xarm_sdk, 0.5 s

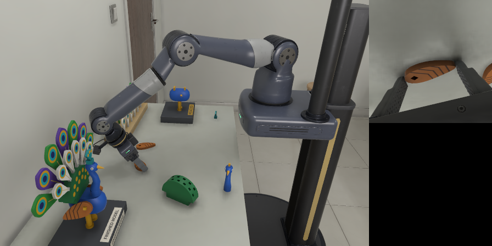R 535 204 777, -43 -28 -86, 55 -84 0, 80. Base. Camera 297 1065 1392, 8 -88 -46, -100 -9 0
arm.set_servo_cartesian([535.3, 204.5, 776.9, -179.9, 30.5, 33.1])
arm.set_gripper_position(620)
base.move(0.0, 0.0, 0.0)

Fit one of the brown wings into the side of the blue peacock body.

arm.set_servo_cartesian([535.7, 201.9, 795.6, -179.3, 30.1, 33.4])
arm.set_gripper_position(519)
base.move(0.2, 0.1, 0.0)
